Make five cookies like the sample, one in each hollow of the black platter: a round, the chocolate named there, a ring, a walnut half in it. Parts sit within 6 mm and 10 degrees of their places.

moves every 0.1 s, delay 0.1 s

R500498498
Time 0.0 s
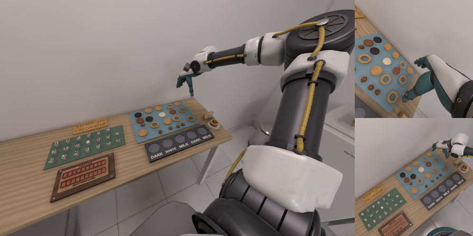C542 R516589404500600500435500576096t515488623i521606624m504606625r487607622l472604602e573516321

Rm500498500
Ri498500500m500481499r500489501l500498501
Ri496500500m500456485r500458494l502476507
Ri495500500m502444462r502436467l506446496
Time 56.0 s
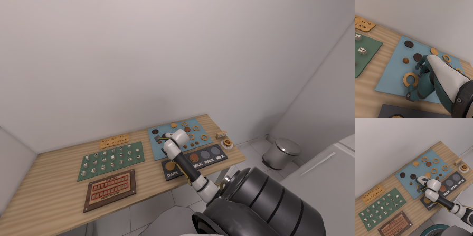C540 R486660366476597495482501598034t516513610i516580611m506543574r490541566l479539560e545639282

hold
R500499499
R501499498
hold
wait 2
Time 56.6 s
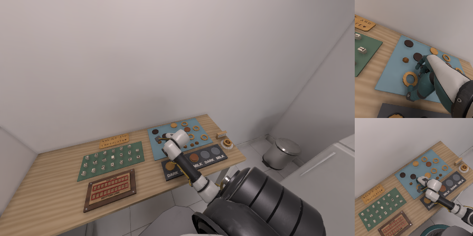C540 R486660366476597495482500598034t516513610i516580611m506543574r490541566l479539560e546639282

R499507500t499498504i499504505
R499515500t499497505
R499516499
R499510499501500501500i500500501
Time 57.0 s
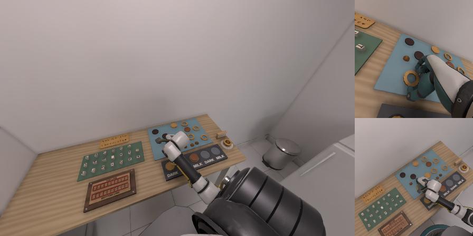C540 R486664366476597495482500598039t515510614i515584616m506543574r490541566l479539560e546639280

R499505499
hold
hold
R499504499t501505493i501495493
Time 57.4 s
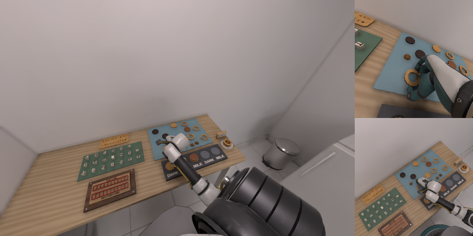C540 R486666366476597496482500598038t515510615i515584616m506543574r490541566l479539560e546639279

R499508499500501499500
R499508499t501505493i501496493
R499504499t500502499i500499499
Rt499501501i500497500m500500499l500500499
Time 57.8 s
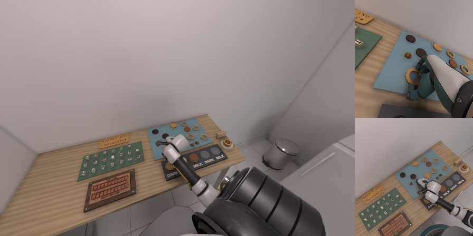C540 R486668366476597496483500598031t516515607i516580608m506543574r490541566l479539560e545640279

R500500500t499502502i500496500m500500497r500500497l500500497
R500499500l501500497
R500496499t500503500i501496498m500500497r500500497
R500491499m500500497r500500497l501501498
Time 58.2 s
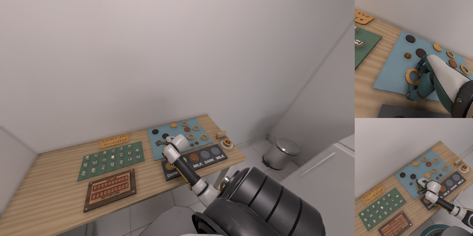C540 R486668366476597496483500598031t516515609i516579609m506544571r490541563l479539557e545640279

R499486499
R499489500t500504499m500500497r500500497l500500498
R499494499i500497500m500500497r500501498l500500498
hold
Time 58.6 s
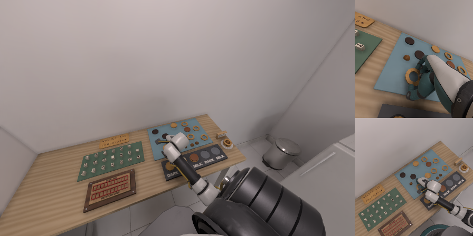C540 R486664366476597496483500598031t516515608i516578608m506544567r490541560l479540554e545640279

hold
hold
R504491495
R511483489
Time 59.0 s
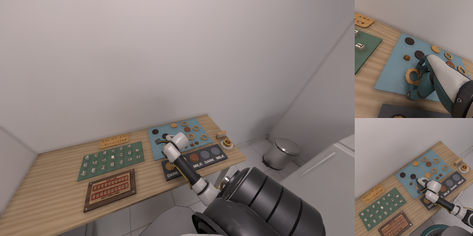C540 R486664365476597496483500598031t516515608i516578608m506544566r490541559l479540554e545640279

R521481480
R528484472500499500500
R533491467
R534496467
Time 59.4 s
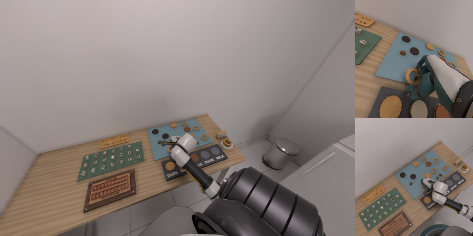C540 R497657355476597496482499598031t516515608i516578608m506544566r490541559l479540554e565635276

R531500470
R525503474
R517508481
R510512488
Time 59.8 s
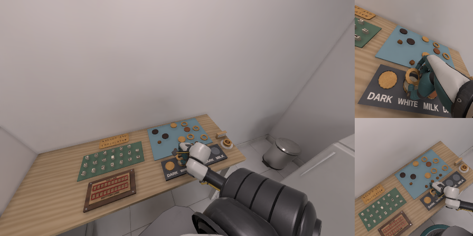C540 R508659345476597496482500598031t516515608i516578608m506544566r490541559l479540554e586622272

R504512494
R500510498
hold
hold
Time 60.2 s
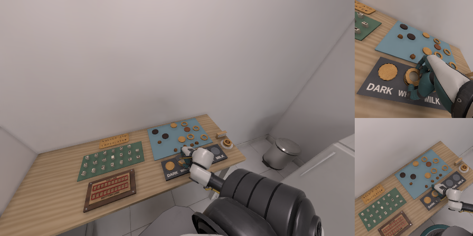C540 R510663343476597496482500598031t516515608i516578608m506544566r490541559l479540554e587622268

hold
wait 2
R498499500
R497500500
hold
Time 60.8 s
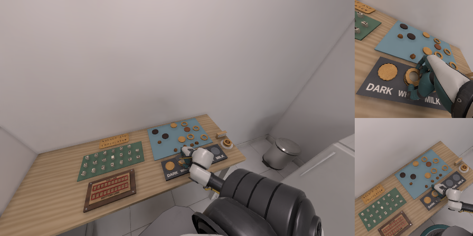C540 R510663343476597496482500598031t516515608i516578608m506544566r490541559l479540554e587622268

R498499500
hold
hold
Rt500503500i500498500r500500499
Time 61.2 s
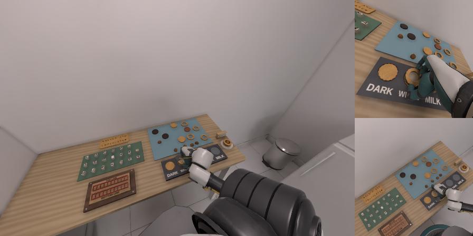C540 R509663343476597496482500598031t516515608i516578608m506544566r490541559l479540554e586623268

Rt500501500i500499500
Rt500499502i500501502r500500501
Rt499497504i499503505r500500501
Rt500496506i500502505
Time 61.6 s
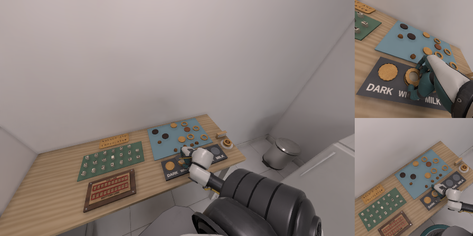C540 R509663343476597496482500598032t516514609i516580610m506544566r491541559l479540554e586623268

Ri500503505
Ri500502503m500500503r500500502l500500502
Rt500499501m500500506r499500503
Rm500500506r499500503
R498496500m500500505l500500502
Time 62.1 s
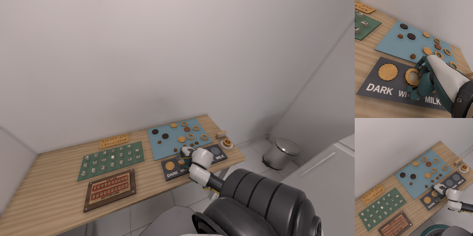C540 R509663343476597496482500598038t516510615i515583616m506543570r490541562l479540555e586623268

R498492500r500500502
R499484500r500500502l500500502
R497479502r500500502l500500502
R489482512500501500500
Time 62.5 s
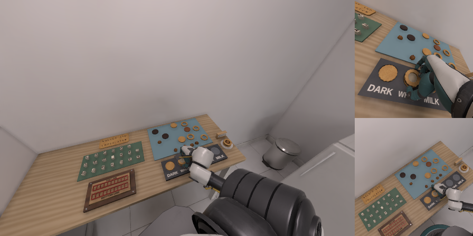C540 R510660344476597496482500598038t516510615i515583616m506543574r490541564l478540557e588621271

R479489524500502500500r500499501
R470495535500503500500r500499501
R464498541499503500500l501499501
R461499544500503500500
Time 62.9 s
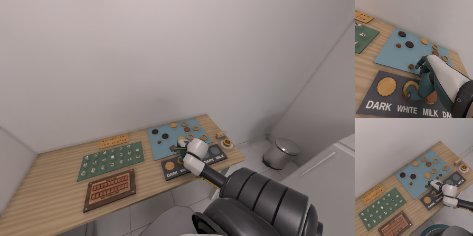C540 R501655354476597496485500599038t515510615i515583616m506543574r490540566l478540559e568633279

R461499544500504499500
R461499545500504499500
R462498545500504500500
R462498545501504500500
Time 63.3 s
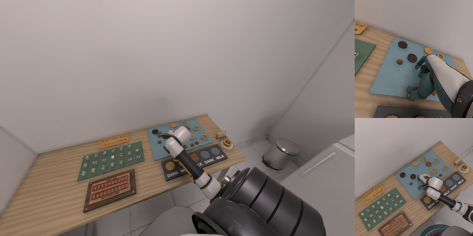C540 R488655370476597496489501599038t515510615i515583616m506543574r490540566l479539559e545638286

R463498545501504500500
R463498544501504500500
R464499543501504500500
R469502537501504500500
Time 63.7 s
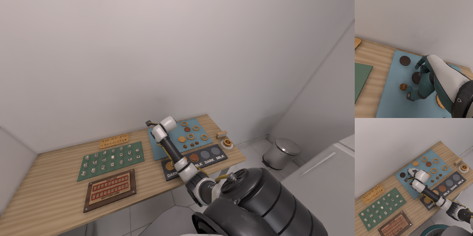C540 R472655388476597497494501600038t515510615i515583616m506543574r490540566l479539559e523633299

R476506531
R483509522502503500500
R490510514
R496507505
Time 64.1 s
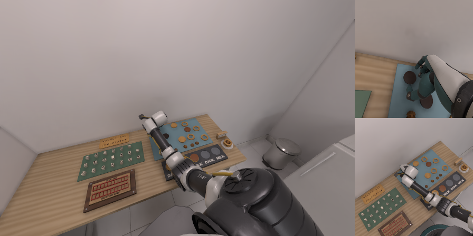C540 R461658402476597498498501600038t515510615i515583616m506543574r490540566l479539559e510625307

hold
hold
hold
R500498499
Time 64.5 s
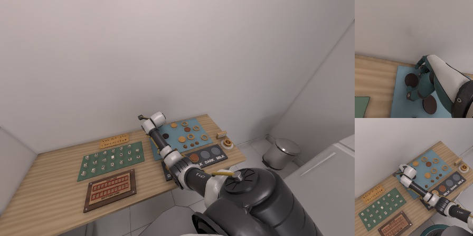C540 R460660403476597500499500600038t515510615i515583616m506543574r490540566l479539559e509624308

hold
R501497499
hold
R501498498
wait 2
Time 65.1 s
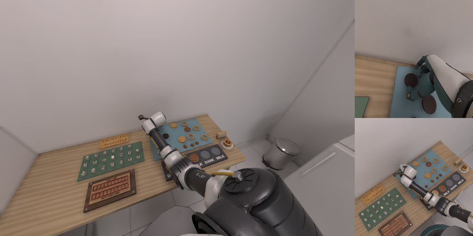C540 R460660403476597500499500600038t515510615i515583616m506543574r490540566l479539559e509624308

hold
R500506498t500503496i500498498
R500513498t500504500i501496500m500500499r500500499l500500499
R500515498t500501498i500497495m500500501r500500501l500500501
R500510498t500501500i500499500m500500501r501500500l501500500
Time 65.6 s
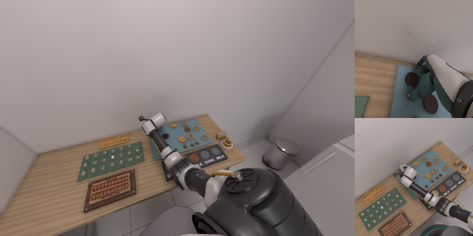C540 R460663403476597500499500600034t515513613i515581615m506543573r490540566l479539559e509625307

R500504498500501501500t500503499i500498500m500500498r500500498l500500499
Rt500500499i500501500m500501500r500500499l501500500
R500498499500500500500t500502500i500497498m500500499r500500499l500500499
Rm500500497r500501498l500501498
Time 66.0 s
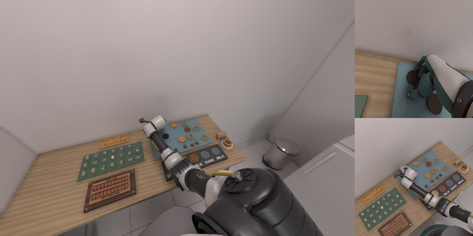C540 R460666403475597500500500600032t515514612i515579613m506544573r490540565l479539559e509625307

Rt500499497i500501497m500500501r500500501l500500501
R500499499t501502494i501499495
R500502499i501498496
R501503499t501503497i501496498m500500501
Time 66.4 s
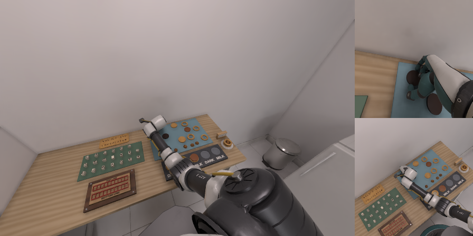C540 R460666403476597499499500600030t516515608i516578609m506544574r490540566l479539559e509625307

R500502499t500504499i500495500
Rt500505500i500495500
Rt500501500i500499500
R500498498t500504499i500497499m500500498r500500499l500500499
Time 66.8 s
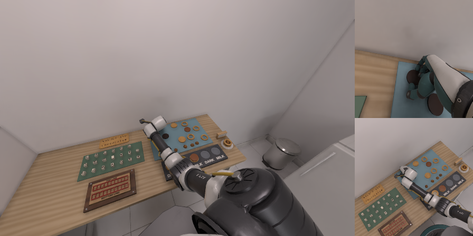C540 R460667403476597500499500600027t516517607i516575608m506544574r490540566l479539560e509625307

R500497499t500505498i501496498m500500497r500500497l501500497
R500492499i501495498m500500497
R500486499m500500497r500500497
R500485499t500504499m500500497r500500497l500500497
Rm500500497
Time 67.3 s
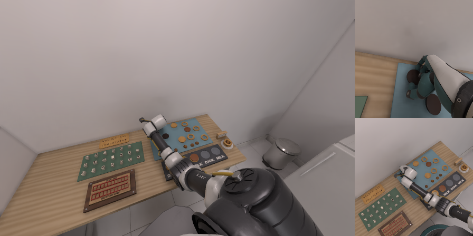C540 R460664403476597499499500600026t516518607i516576608m506544570r490540562l479539556e509625307

Rm500500497r500500497
Rm500500497l500501498
hold
R500496497m500500497r500501498
R502490493501498500500
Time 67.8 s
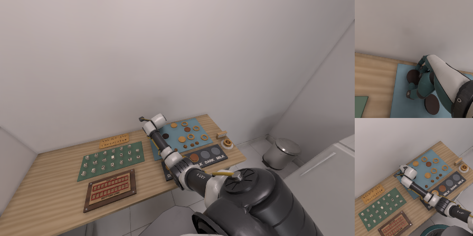C540 R460663403476597499499500600027t516518607i516576608m506544566r490540559l479540553e509625307

R505483486501497500500m500501499l500501499
R511479476500495500500r499501499
R515479466500493500500
R520486456500492499500
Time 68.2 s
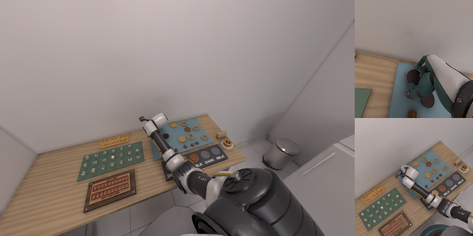C540 R464657397476597499494500600027t516518607i516576608m506545565r490541558l478541552e516630302

R523494450500491499500
R524498447499491500500
R524499446499491500500
R523499447500491500500
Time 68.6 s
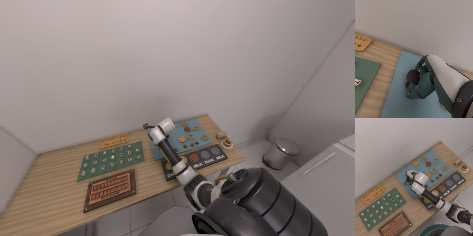C540 R473655377476597496482499598027t516518607i516576608m506545565r490541558l478541552e529638289

R523499447500491500500
R523499447499491500500
R523499448499491500500
R521500452499491500500
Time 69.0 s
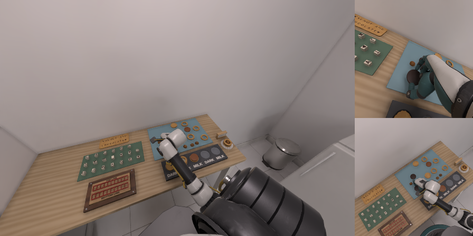C540 R482655356477597494471499596027t516518607i516576608m506545565r490541558l478541552e545641274

R519501456500492500500
R515507463500493500500
R512512471499494500500
R507517482499496500500
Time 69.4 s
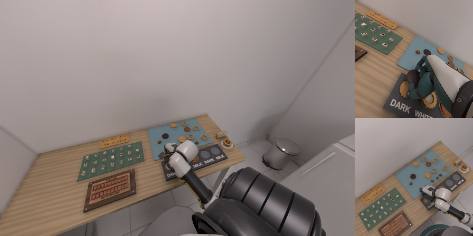C540 R489656341477597492462499592027t516518607i516576608m506545565r490541558l478541552e555639263

R503518492500497500500
R500515498
R499510499
R498505500
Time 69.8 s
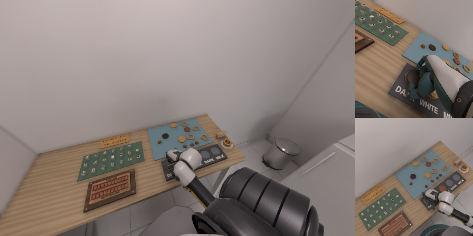C540 R492663336478597491457499590027t516518607i516576608m506545565r490541558l478541552e560637258

hold
hold
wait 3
R498499500
hold
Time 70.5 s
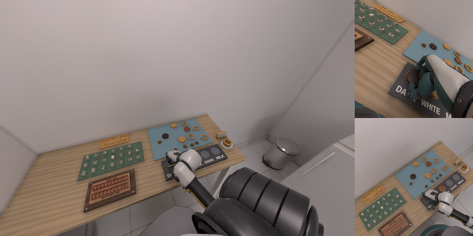C540 R492664336478597490457499590027t516518607i516576608m506545565r490541558l478541552e560637257

hold
hold
Rt500502499i500497499
R499497500t501500500i500499500
R499495500t499498501i500502500
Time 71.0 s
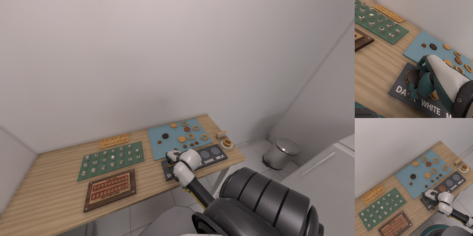C540 R491664336478597490457499590027t517518607i516576608m506545565r490541558l478541552e559638257

R499492500t499495503i500505502
R498485500i499505503
R498478502m500499504r500498503l500500502
R494479512499502499500m500500506r500499506l500499503
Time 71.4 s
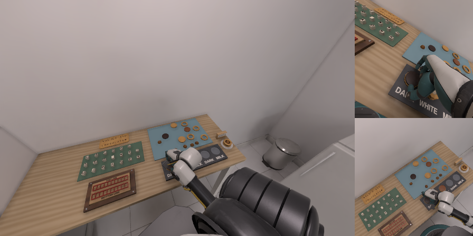C540 R491659337478597490457499590034t516513610i515581611m506545566r490541558l478541553e560638260

R490485524499504499500m500500506
R485492536500506500500m500500505r500500504
R482496544500507500500m500499504l500500502
R480498548500508500500r500500502
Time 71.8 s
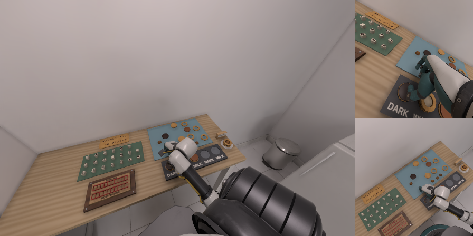C540 R487655347477597491463500593034t516513610i515581611m506544572r490540564l478540555e554639269

R480498549500508500500r500500502
R481499547500508500500l501500502
R482500545501508499500
R484503538501507499500
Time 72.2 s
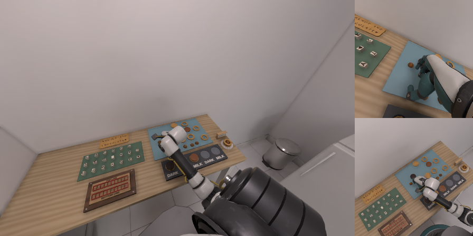C540 R479655369477597493475501597034t516513610i515581611m506543574r490540566l478540558e538638287

R487507531501506500500
R491509521501504500500l500499501
R494509513501503500500
R497505506
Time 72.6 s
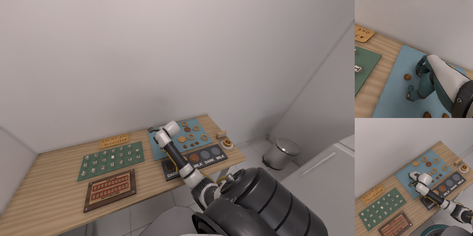C540 R475659379477597495481501598034t516513610i515581611m506543574r490540566l478539559e531637292

R499501501500501500500
hold
hold
hold
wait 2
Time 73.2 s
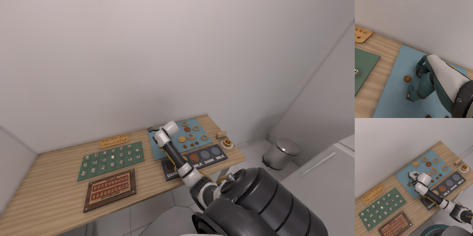C540 R474660380477597495482501598034t516513610i515581611m506543574r490540566l478539559e530636293

R500498498
hold
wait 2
R494507497t501505497i501495497
R489516496
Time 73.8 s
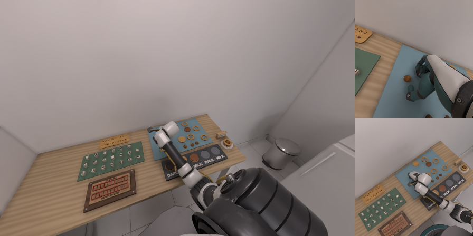C540 R474660380477597495482501598034t516513610i515581611m506543574r490540566l478539559e530636292

R491519496t500504497
R496515498501500500500t500503499i500497499
R500509499t500501499i500499499
Rt500503499i500496499m500500498r500501499l501500499
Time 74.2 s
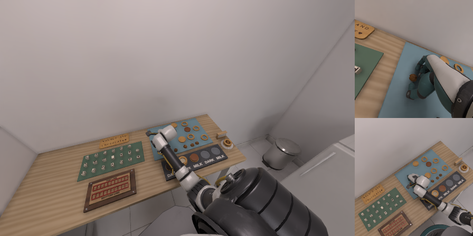C540 R472667379477597495482500598026t516518607i516575608m506543574r490540566l478539559e527637289

Rt500501500i500499500m500500501r500501500l501500500
Rt500502500i500497500m500500499r500500499l501500499
Rt500503500m500500501r500500501l500500501
Rt500501500r500499500
Rt500502499i500496499m500500497r500500498l500501498
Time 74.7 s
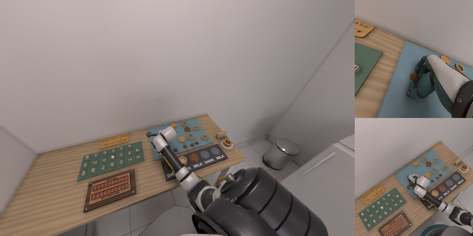C540 R472668379477597496482500598021t516522606i517572607m506543574r490540566l479539559e527637289

Rt501504500i501495500m500500501r500500501l500500501
Rm500500501r500500501l500500501
Ri500496501
Rt500502500i500496500
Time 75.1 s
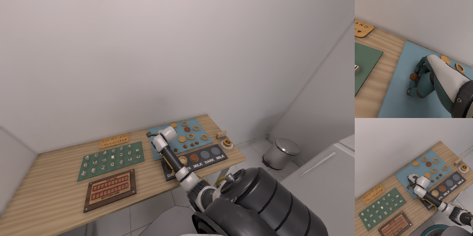C540 R472668379477597496482500598015t517525606i518567607m506543574r490540566l478539560e527637289

Rt500502500i500495500
Rt501503500i501495500
Rt501504500i501495500
Rt500504500i500495500
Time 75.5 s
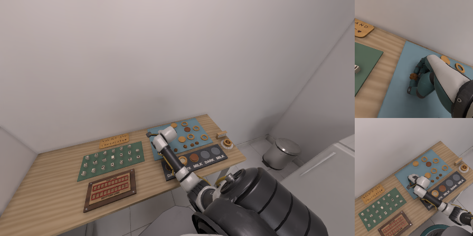C540 R472668379477597496482500598009t517528606i518562608m506543574r490540566l478539560e527637289

Rt500504500i500495500
Rt500501499i500498499r500500499l501500499
Rt500503498i501496497m500500497r500500497l501500497
hold
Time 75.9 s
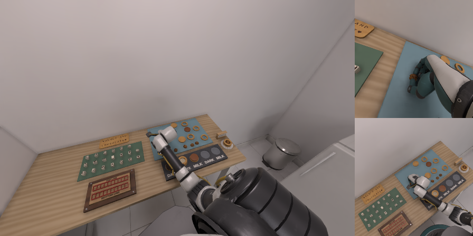C540 R472667379477597496482500598007t518529607i518560608m506543574r490540566l479539559e527637290

R499498499t500504498i501494498m500500497r500500497
R499496499i501494498m500500497r500500497l500500498
R499492499500501501500
R500487499m500500497r500500497l500500498
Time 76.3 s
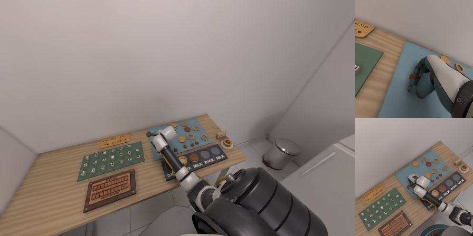C540 R471666379476597496482500598007t518530607i518561609m506543570r490540562l479539556e527637290

R500486499m500500497r500500497l501501498
hold
Rm500500497r500501498l500501498
hold
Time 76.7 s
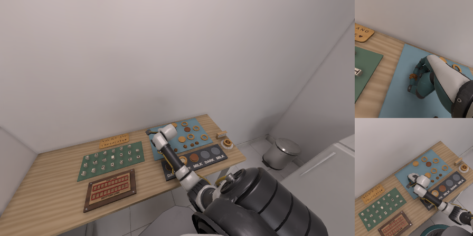C540 R472663379476597496483500598007t518530607i518561609m506543565r490540558l479541553e527637290

hold
R504490495
R509482490i501494497m500501499r500502499l500501499
R518478481
R526480474
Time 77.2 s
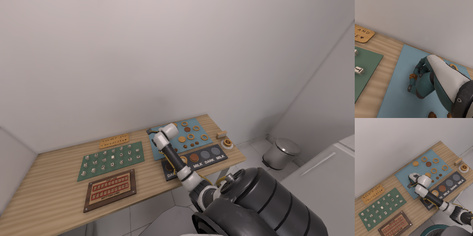C540 R474659377476597496483500598007t518530607i518561609m506544564r490541558l478541552e529637290

R534487467
R538494462
R541498460
R540499460
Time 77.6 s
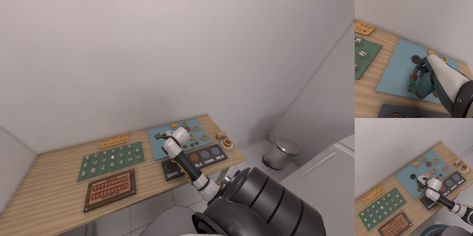C540 R491655362476597496483500599007t518530607i518561609m506544564r490542557l478542552e553638280

R536499464
R532499468
R527501472
R522505476
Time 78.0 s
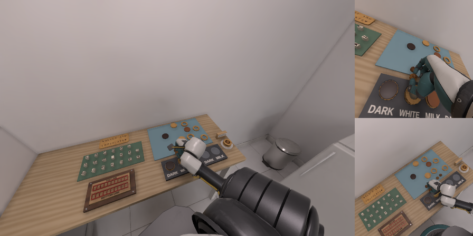C540 R505655348476597496483500599007t518530607i518561609m506544564r490542557l478542552e581626275

R515510483
R508513490500500499500
R502513496
R499510499
